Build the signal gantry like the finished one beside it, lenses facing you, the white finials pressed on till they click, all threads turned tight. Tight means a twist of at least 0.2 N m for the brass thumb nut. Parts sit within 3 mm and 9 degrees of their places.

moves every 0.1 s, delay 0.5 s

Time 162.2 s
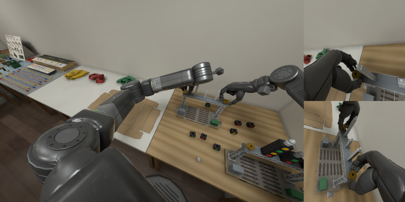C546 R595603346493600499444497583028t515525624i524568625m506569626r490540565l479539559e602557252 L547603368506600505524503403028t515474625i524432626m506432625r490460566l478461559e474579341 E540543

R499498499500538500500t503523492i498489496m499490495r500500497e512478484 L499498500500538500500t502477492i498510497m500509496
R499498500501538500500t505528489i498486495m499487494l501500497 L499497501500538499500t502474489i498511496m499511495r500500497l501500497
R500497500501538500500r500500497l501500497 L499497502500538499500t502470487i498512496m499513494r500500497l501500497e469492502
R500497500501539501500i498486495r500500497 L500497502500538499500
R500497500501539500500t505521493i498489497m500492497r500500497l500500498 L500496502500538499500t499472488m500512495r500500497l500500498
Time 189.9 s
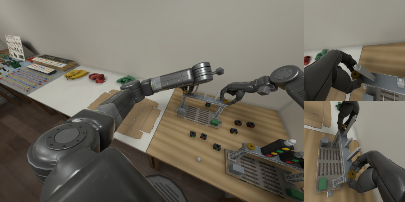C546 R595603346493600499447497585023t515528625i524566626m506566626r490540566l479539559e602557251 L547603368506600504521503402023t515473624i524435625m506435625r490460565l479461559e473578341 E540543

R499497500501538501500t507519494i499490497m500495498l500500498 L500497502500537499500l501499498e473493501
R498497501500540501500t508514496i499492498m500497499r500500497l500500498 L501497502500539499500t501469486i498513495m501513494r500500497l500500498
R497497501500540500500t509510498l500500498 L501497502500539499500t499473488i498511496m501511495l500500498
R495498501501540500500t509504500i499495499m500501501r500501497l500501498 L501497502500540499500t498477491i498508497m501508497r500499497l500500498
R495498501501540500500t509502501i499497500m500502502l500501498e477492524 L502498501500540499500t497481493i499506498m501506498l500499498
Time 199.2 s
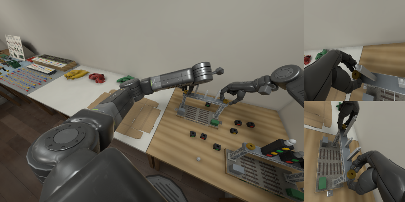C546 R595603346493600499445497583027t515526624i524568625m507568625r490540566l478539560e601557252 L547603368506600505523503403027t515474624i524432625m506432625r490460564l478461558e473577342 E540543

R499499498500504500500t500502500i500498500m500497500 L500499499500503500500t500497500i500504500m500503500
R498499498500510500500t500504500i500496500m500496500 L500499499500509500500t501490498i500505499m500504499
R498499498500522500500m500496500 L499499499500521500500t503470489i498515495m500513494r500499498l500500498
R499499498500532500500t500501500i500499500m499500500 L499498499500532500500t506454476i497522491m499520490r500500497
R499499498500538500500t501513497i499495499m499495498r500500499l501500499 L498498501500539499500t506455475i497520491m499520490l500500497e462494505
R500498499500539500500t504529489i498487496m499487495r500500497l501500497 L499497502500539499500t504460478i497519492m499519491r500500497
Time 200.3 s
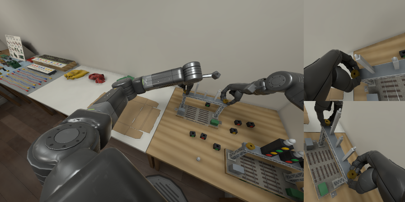C546 R595603346493600501483498598020t514529624i524565625m506564624r490540565l479539560e608553244 L547603367507600501483502402014t517468623i523439624m505437623r490460563l479461557e462576344 E540543

R498498502500540500500t509510497i498493498m501505502r499500497l500500498 L501497502500539499500t495489497i499503499m500503499l500500498
R498498502500540500500t508502500i498497499m501508503l500500498 L501498502500539499500t495490497i499502499m500502499
R498499502500538500500t506498501i499500500r500501498l500501498 L500499502500537499500t494495498i500499500m500499500r499499499l500499498
R499499502500525500500r500502501l500501501 L500499502501525498500t496490498i500502500m500502500l500499499
R499499501t504502500r500501504l500500503 Lt496483495i499506499m500506498r499498500l500499500
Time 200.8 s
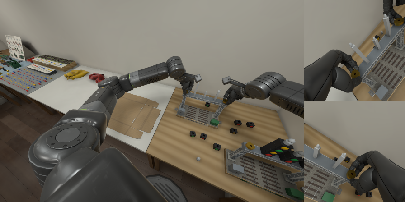C546 R596603346495600506550497587011t510533623i524563625m505555622r491540561l480539555e607544246 L547603368506600496423502436016t518469624i523439624m506438624r491460559l479459554e449574344 E540543

Rt503506499i500499500m500498499l500500504 Lt496473490i498511497m500511496
Rt503505500i501500500m500499500r500499506l500499505 Lt495475490m500510495r500499500
Rt504505500 L500499502500500500500t493480493i499509497m500509497
Rt504506499m500501500r500499503 Lt492485495i500506498m500506498r500499499l500500499
Rt505506499r500500502l501500501 Lt491489497i500505499m500504499
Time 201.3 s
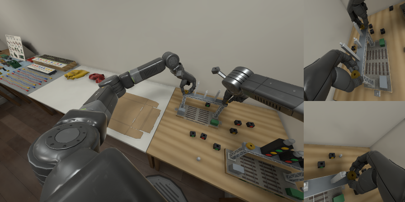C546 R595603346500600507591497542021t512527624i523563625m506564626r490541558l479540553e597544257 L547603368504600493400503491018t523470624i523438625m506437624r490459557l478459551e451573345 E540543

R500499499500500500500t505507499 L500499499500500500500t491491497i499503499m500503499
Rt505508499 Li499503499
Rt505508499
Rt506508498
Rt506509498
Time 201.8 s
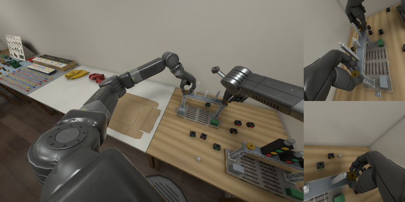C546 R595603346500600507591497540021t512527625i524563625m506563625r490540565l478539559e596544257 L547603368504600492400503493013t525467624i523439625m506438624r490457557l478458551e451574345 E540543

R501499500t506509498
Lt491491498
Rt506508498i499501500m500501500 Lt492493498m500503499
R501499501500498501500t506504498i499505500m500505500 L500499501501498500500t496497500i500501500m500501500
R501499501500493501500 L500498503501493500500t500501500i500499500m500499500
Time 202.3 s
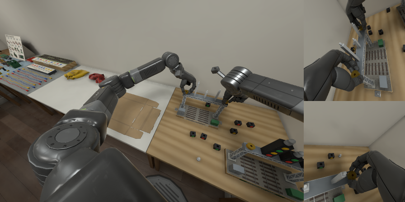C546 R595603346500600508591497541020t513528625i524563625m506563625r490540566l479539559e597544257 L547603367504600492400503493014t524468624i523439625m506438624r490457556l478458551e451574344 E540543

R502498501500481501500t506504498 L500497503501481501500
R502497501500466501500t506504499 L500497502501465501500t500501500i500498500m500498500
R502497500500456501500e526502473 L500497500501456500500t499501500i500498500m500497500
R503497500500453500500 L500498498501453500500t499501499i500498500
R502497500501455500500t500504499 L500498498500455500500
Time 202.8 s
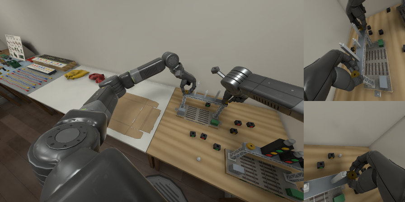C546 R595603346500600508591497542022t514528625i523565625m506565625r490540566l479539559e597544257 L547603367504600492400503492015t524468624i523439625m506438624r490457556l478458551e451574344 E540543

R502498500501457501500t498504499 L501498497500457499500
R502499500500459501500t496503499 L500499498500459500500
R501499499500460501500t494503500 L500499497500460500500t500498500
R500499499501460501500t493502500 L500500497500460501500
R501499499501459501500t493502500 L501500498500459501500e540502497
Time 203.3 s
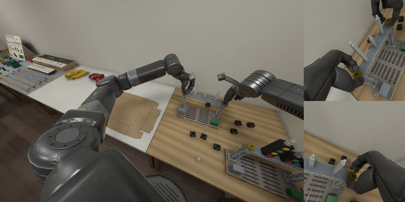C546 R595603347496600505553498585026t521527624i523568625m506568625r490540566l479539559e607545247 L547603369506600496421503439023t524473625i524436625m506435624r490457556l478458551e448573344 E540543

R502499500500459500500t494502499 L501500498500459501500t500498499
R501499500501468501500t496502499 L500500498500469501500
R498499499501484501500t500499500 L499500498500485501500
Rt501498501 Lt498501501i500499500r500501502l500501501
Rt502498501i501500500 Lt497501501
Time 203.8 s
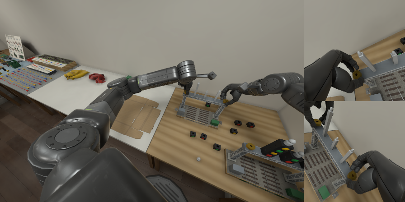C546 R595603347493600501484498599026t519527624i523568625m506568625r490540566l479539559e609554245 L547603368508600502481503402023t524473624i524435625m506434624r490457556l478458551e461576344 E540543

R500499498500500501500 L500499498t497501501i500499500l500500501
Ll501500501
hold
R499499499500501500500t500504500i500497500m500497500 L500499499500501500500t493498500i500502500m500501501r500502508l501502508
R498499498500504499500t500505500i500495500m500495500 L500499499500504500500t494495499m500501500l501502507
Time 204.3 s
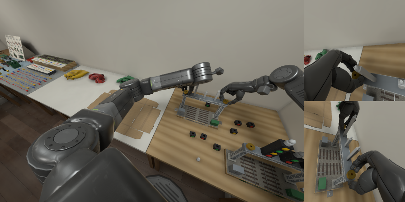C546 R595603347493600499445497583026t514527624i523568625m506568625r490540566l479539559e601558253 L546603368506600505524503403022t524472623i524435625m506434624r490457556l478459551e473577342 E540543

R498499498500510499500 L499499499500510500500t497478493i499511497m500509497r500501504l501501504
R499499498500522499500t502515496i499495499m500495498r500500499l500500499e518493482 L498499499500522500500t502461482i497519493m499517492r500500497l500499498
R499499498500533500500t504529489i498489496m499490495r500500497l500500497 L498499500500533500500t503459478i497518492m499518491r500500497l501500497
R499498498500538500500t505531486i497487495m499489494 L497498501500538500500t501466483i498515494m499516493r500500497l501500497e462494505
R499498500500539501500t505522491i498490496m500494497r500500497 L497498502500539500500t499470486i498514495r500500497l501499498
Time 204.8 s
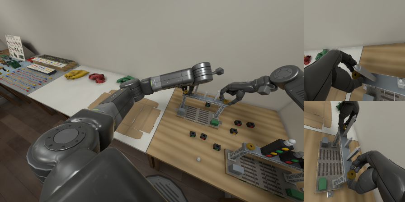C546 R595603347492600499445497583026t515527625i524567625m506568625r490540566l479539559e601558253 L547603368506600505523503403023t520472624i524434625m506434624r490458560l478460554e473577342 E540543

R499497501501538501500t509519494i498489497m500494498r500500497l501501498 L498497503500538499500t497473489i498513496m500514495l500500498
R499497502501539500500t511515496i498491498m500497500r500500497l501501498 L498497503500538499500t495478491i498509497m501510496r500499497l500500498
R499497501500539500500t513512497i498493498m500499501r500500497l501501498 L499497503500538499500t494485495i499505499m501506498l500500498
R496497501500540500500t509505499i499497499m500504502r500500497l500500498e486484515 L499498503500539499500t493490497i500502499m501503499r500499497l500499498
R494497501500540500500t508495502i500502501m501508503l500500498e481487521 L499498503500540499500t492492498i499500500m500502500
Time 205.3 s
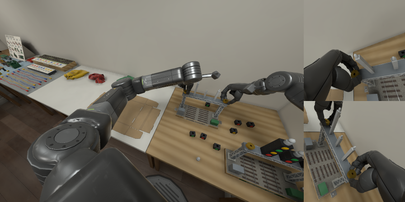C546 R595603346493600501483498599014t510533623i524564625m506561623r490540564l479539557e608553244 L547603368507600502482503402013t521466623i523439624m505437624r490460562l479461556e461576344 E540543

R493497502501541500500i500502501r499502499l500500499e476491526 L499498503501540499500t493494498i500498500m501500500r500499498l500499499
R493498502500540500500t508496502i500500501m500502501r499501502l500500502e473497527 L499499503501540499500t494495498l500499499
R495499502500539500500t509498501i500499500r500499504l500499503e471501527 L499500503500538499500r500499500l500499500
R498500501500526500500t509501501m500499500r500498504l501498504e479501519 L500499502500526499500t496491498i500502500m499503499r500500501
Rt508502500r500498503l501498503 Lt497485495i499506498m499507497l501500501
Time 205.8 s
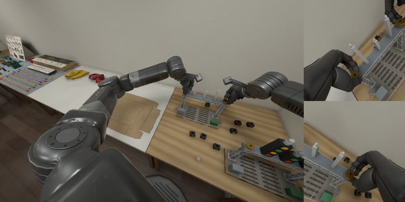C546 R596604346496600505548497588008t507537622i524562625m506558623r490540560l479540554e607544246 L547603368506600496425502434015t520469624i523440624m506438624r490459558l479460552e449574344 E540543

Rt507504500r500500502l500500502 Lt498475490i498511496m499511495
R501499498500500500500t506505499r500500502 L501499498500500500500t498478492i498510497m500510496r499499500
Rt506506499r500501501l500500501 Lt498478492r499499499l500500499
Rt505507499r500501501l500500502
Rr500501501 Lm499510496
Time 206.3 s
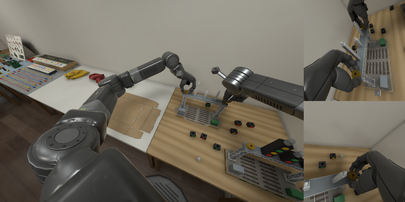C546 R595603347500600508590497543021t513527625i524563626m506563625r490539562l479539556e597542257 L547603368503600493400503491018t517470624i524437625m507436625r490458557l478458551e451573345 E540543

Rt505508498r500501501
hold
R501499501500498500500t505503498i500506500m500505500 L501498500501498500500t499490497i500504499m500505498
R502498501500494500500 L502498501501494499500t501500500i500499500m501500500
R503498501500483501500m500505500 L502497502501482499500t500501500m501499500
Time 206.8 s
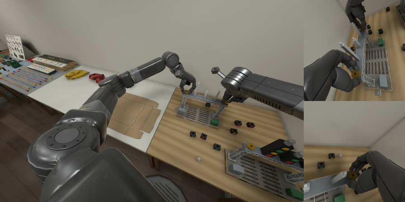C546 R595603346500600508591497542021t515527625i524563626m506563625r490540565l479538559e597541257 L547603368503600493400503493016t517469624i523438625m507437624r490457557l478459551e451573345 E540543

R502497501500468501500t504504499i500501500m500501500 L502497502500466500500t500501500i500498500m500498500
R503497500500457501500e526502474 L501497500500456500500t499500499i500498500m500497500
R503497500500453500500t501504499i500499500 L500497498501453500500t499500499i500498500
R503497500500455500500t499504499 L500498497501455499500
R502498500500459500500t497504499 L501498497500458499500t501498500
R502499499501461500500t496503499 L501499498500461500500
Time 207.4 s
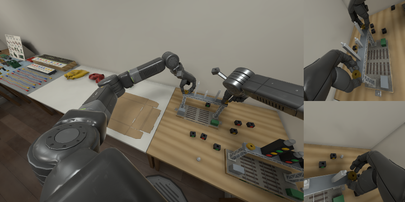C546 R595603346499600508586497551028t517525624i524569626m506568625r490540566l478539560e599541255 L547603368504600494402503483020t518472624i523437625m507436624r490457556l478459551e450573344 E540543

R501499499501462501500t495503500 L500499498500462501500t502497500
R500499499501462501500t494503500 L500499497500462501500
R501499500500461500500t494502500 L501500497500461500500t502497499e537502498
R503499500500459500500 L501500498500459500500
R502499500500464501500t496502499 L500500499500464501500
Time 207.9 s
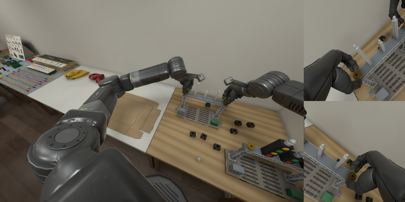C546 R595603347494600504527498596027t520526624i524568626m506568625r490540566l478539560e609545245 L547603368508600498442503419025t516474624i523435625m507433625r490457556l478459551e452573344 E540543

R499499499501479501500t500499500 L500499499500479501500t500499500
Rt502498500
Rt502498501
L499499498
Rt501501500i500498500m500499500 Lt497501501m500500501r500502508l501502506
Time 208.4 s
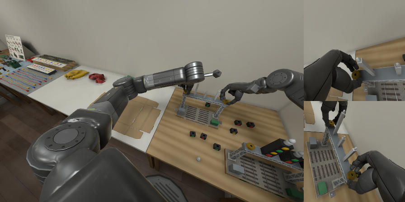C546 R595603347493600499461498592025t514528624i524568626m506568625r490540566l478539560e605556249 L547603368508600503506503400023t518472624i523435625m507433625r490457556l478459551e468575344 E540543

R499499498499503500500t501503500 L500500499500503501500t498499500r500503510l501502509
R498499498499508500500t502519494i499490497m500492497r500500499l501501498 L499499499500508501500t500483495i499508498m499508497r500502506l500501506
R499499498500519500500t500503500i500497500m500497500r500500501l501500500 L499499499500519500500t503464484i498518494m499517492r500500499l500499500
R499499498500531500500t501514496i499493498m500495498r500500499l500500499 L499498499500531500500t506454473i497524490m499522488l501500497
R499498499501538500500t504529489i498485495m499490496r500500497l500500498 L498498501500538500500t504461479i497518493m499519491r500500497l501499498e462494505
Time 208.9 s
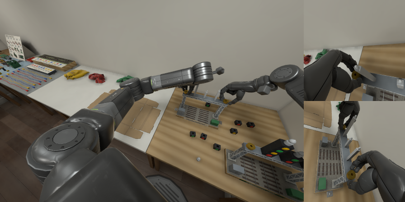C546 R595603347493600499445497583027t515526625i524568626m506568625r490540566l478539560e601557253 L547603368507600505524503403023t518472624i523435625m507433625r490457556l478459551e473576342 E540543

R499498499501539500500t507538481i497480492m499485492l501500497 L499497501500539499500t503463482i497516494m497518492r500500497l501499498
R499498500501540501500t509530487i497484495m499490496r500500497l501501497 L499497502500540499500t502466484i497513495m495516494l500500498
R499497501501540501500t511523492i497486496m500495499r500500497l501501497 L499497502500540499500t500472488i499512496m498512495r500499497l500500498
R499497501500540500500t514513496i497490497m500500501 L500497502500540499500t498479492i499508497m499508497r500499497l500500498
R498497501500540500500t514505500i498494499m501505503r500500497l500500498 L500497502500540499500t496486495i499504498m500505498l500499498
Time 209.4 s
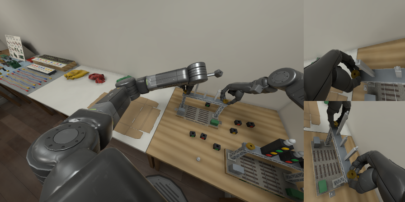C546 R595603346493600500467498594018t514530624i524564625m506563624r490540566l479539559e606556247 L547603367506600503499503400015t517468623i524440624m508436624r490460563l479460557e466576344 E540543

R496497501500540500500t508494502i499500500m501509503l500500498 L500497502501540499500t495491497i499502499m501502499r500499498l500499498
R496498501500541500500r500501499l500501499 L500498502501540499500t495493498i499500500m501501500r500499498l500499498
R495499502500540500500m500503501r499501501l500500501 L500498502500539499500t496491498i500501500
R496500501500539499500r500500503l500500503e471498528 L500499502500539499500t497484495i499504499m500505498r500499499
R498500501500528499500t506506500i500498500m500499500r500500504l500499503 L500499502500528499500t497478493i499507498m499508497
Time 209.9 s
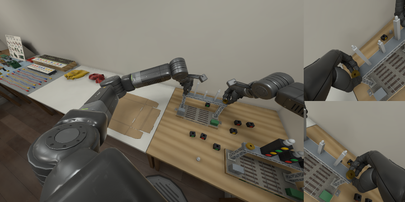C546 R596604346494600505534498594007t507537622i525562625m506555622r490540561l479540555e609547244 L547603368506600497436502423014t519468624i524440624m505438624r490459559l479459553e451574345 E540543

Rt505511498i499496499m500497499r500500501l500500501 L501498502500513499500t497479493
R501499499499504500500t505515496i499494498m500495498r500501498l500500498 Li499509498m500509497
R501499499t504513497i499496499m500496499 Lt496481493
Rt504510498m500498499r500500497l501501498 Lt496482494i499508498m500508498
R501499500500499500500t503506499i500498500m500499500r500500499 L501499502501499500500t497489497i499504499m499504499
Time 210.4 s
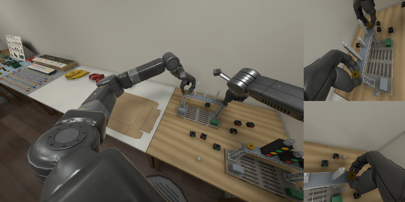C546 R595603347498600508586497551020t511528624i524563625m506564625r490541560l479540554e599544255 L547603368503600494402502482017t518469624i523438624m506437624r490458556l478458551e449572345 E540543

R502499500500495500500t501501500i500499500m500500499r500500501l500500501 L501498502501495500500t500498500i500500499m499501500
R502498500500486500500t500499500i500501500m500501500 L501498501501486500500t500500499i500499500m500499500e493496500
R502498500500471501500t500499500i500502500m500502500 L501498502500471500500t500500499i500498500m500498500
R502498499500460501500t500499500i500503500m500503501 L501498500500459500500t499500499i500498500m500497499
R503498498500453500500t500499499i500503499m500503500e526506473 L500498499500453500500t499500500i500497500m500497500
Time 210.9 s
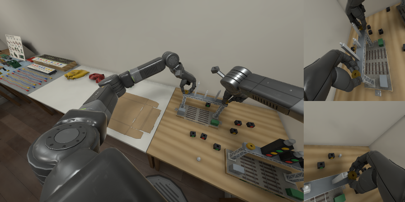C546 R595603347500600508592497540018t511529624i523562625m507562625r490541560l478540554e596544258 L547603368503600493400503493016t518469624i524439625m507437625r490457556l478458551e451573345 E540543

R503498499500453500500t500499499i500503500 L500497497501453500500m500498500
R502499500500456500500i500502500 L501498497501456500500
R500499500500459501500 L501498497501459500500t501498499
R499499499501461501500t501501500i500502500m500501500r500500502l500500502 L500499498500461500500t501498499
R498499498501460500500t502501501m500501501 L499499497500460500500
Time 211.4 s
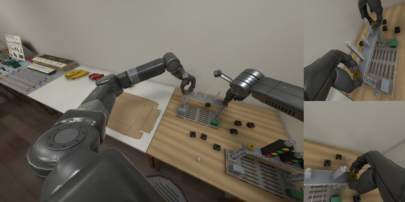C546 R595603347497600507572497570024t512525625i524563626m507564625r490541560l478540555e604545250 L547603368505600495409502459022t519473624i524437625m506435625r490457556l478458551e448571344 E540543

R499500498500460500500t503501501m500501501 L500499497500460500500e537502498
R500500499500459500500r500500502l500500502 L501500498500459501500t501498500
R501500499501463500500m500501500 L501500499500464501500
R500500499501477500500r500500502 L500500498500477501500
Rl501500501
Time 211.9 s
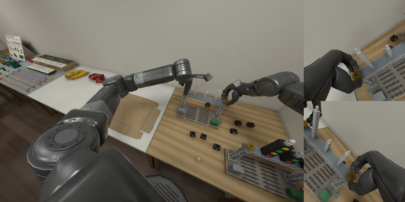C546 R595603347493600503503498600027t512524624i524566625m507566624r490541561l478540555e609551244 L547603368508600500463503407025t518474624i524434625m506434625r490457556l478458551e456573345 E540543

Rr500499502
R500498498
R501498498500500500500l500499501
Lt499500500
Rt501506500i500497500m500496500 Lt496498500i500503500m500503500r500502510l501503509
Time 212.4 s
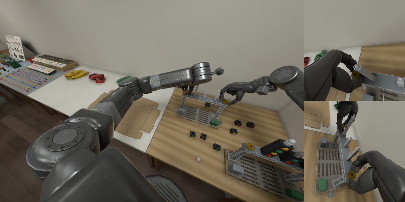C546 R595604347492600499446497584028t514525625i524568625m507568625r490541564l478540558e601558252 L547603368507600504523503403023t519472624i524434625m506434625r490457556l478458551e472575343 E540543

R499499499500501500500t501507500i500496500m500495500 L500499499500501500500t496497500i500504500
R499499498500502499500i500495500m500495500 L500499499500503500500t497502500m500504500
R499499498500505499500t500501499i500495500m500495500 L499499499500505500500i500504500m500501500
R498499498500510500500i500501500m500495500e509498490 L499499499500510500500t499502500i500504500m500499500
R498499498500522500500i500501500m500495500 L499499499500522500500i500504500
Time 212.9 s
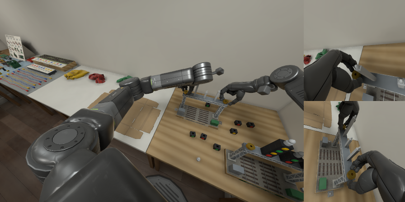C546 R595603347492600498445497583028t514525625i524568625m507568625r490540566l479539559e601558253 L547603368506600505524503403023t519472624i524434625m506434625r490457556l478458551e473575343 E540543

R499499498500533500500t502508498i500497499m500499499 L499498499500533500500t500495499i499501499m500502499
R500499498501538500500t503516496i499492498m499495497r500500498l500500498e516482482 L499498499500538500500t500487497i499504498m500506498r500500498l500500498e463494505
R500499498501538500500t504524493i498488497m499491496r500500497l501500497 L500498499500538500500t501480495i498508497m500509497r500500497l501500497
R500499499500538500500m499490496 L500498500500538499500t501480494i498511496m500509497
R500499500500538500500t505522493i498489496r500500497l501501497 L500498501500538499500i498512496m500509497r500500497l501499497
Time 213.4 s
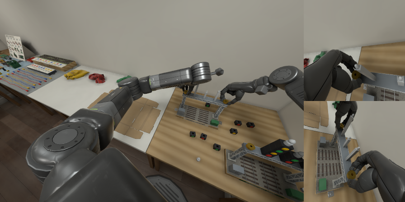C546 R595603347492600499452497587019t514528625i524564626m507561625r490540566l479539559e603558250 L547603368506600504516503401021t516474624i524439625m506436625r490459566l479461560e471575343 E540543

R500498500500539500500r500500497 L500497501500539499500t500481494m500509497r500500497
R499498500501540500500m500492496l500500498e487486514 L500497501500539499500l500500498
R499498500501540500500t507522493r499500497l500500498 L500498501500540499500t500480494r500500497l500500498
R499498500500540500500 L500498501500539499500
R499499501500540500500i498490497m500493497r500501497l500501498e473496528 L500498501500539499500r500499497l500499498
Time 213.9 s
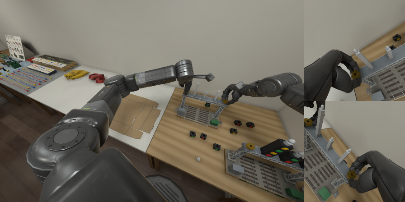C546 R595603346493600503511497599016t512531624i524563626m506560625r491540563l479539557e610549243 L547603368507600499456502410017t516471624i524440625m506438624r490459563l479461557e455573345 E540543

R499499501500538499500 L500499501500537499500
R499499501500525499500 L500499501500524499500
Rt512523493r500501499l500501499 L500499501500510500500i498510496m499509496r499499498l500499499
hold
R500499501500501500500
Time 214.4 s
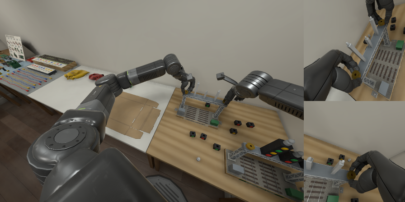C546 R595604346497600507571498570015t511530624i524562625m506559624r490540559l479540554e604543250 L547603368505600495409502459017t516471624i524440625m507439625r490459559l479461554e447571345 E540543

R500499501t514523492m499492496r499501499
R500499499500500500500 L500499499500500500500
Rt515523492r499501499l500500499
hold
Rt515522492i498489496m500493497
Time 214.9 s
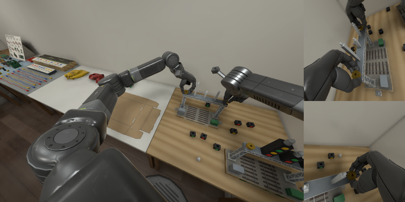C546 R595603346500600508591497541015t509530624i524561625m506560625r490541557l478541552e596542257 L547603368503600493400503494017t517471624i524440625m506439624r490458556l478459552e451572345 E540543

R500499501t509514496i499493498m500496498 L500499500t499488497i499506498m500506498r500499500
R500499502500500500500t500502500i500499500m500499500 L500499501500499500500t500498500i500501500m500501500r500500499
R500499503500499501500t499500500i500501500m500501500 L500499501500498500500t500501500i500499500m500499500r500501500
R500499502500498501500t499499500i500502500m500502500 L499499501500497500500t500501500i500499500m500498500r500501500
R499499501500497500500t501499500i500503500m500503500 L499499501501497500500t500501500i500498500m500498500
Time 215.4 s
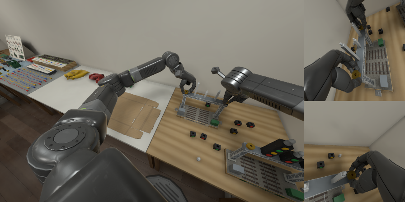C546 R595603346500600507591497541015t510531624i524562625m505559624r490542556l478542551e597542257 L547603368503600493400503494016t517471624i524440625m506439625r490458556l478459552e451571345 E540543

R499499500500496500500i500503500m500503500 L500499500501496500500t499502500i500498500m500497500r500499500
R500498499500490500500t504498500i500504500m500506500r500498502l500499503 L501498498500489500500t499503500i499498500
R501498499500475501500t506498500i499503500m501506501r500499504 L501497498500473500500i499498499
R502498499500462501500t508499500l501498506e524500476 L500497498500460500500t500500499m500499500
R502498498500457500500t507500499r500499506l501500504 L500497498500454500500t500499500i500498500m500499500r500501502l500501502
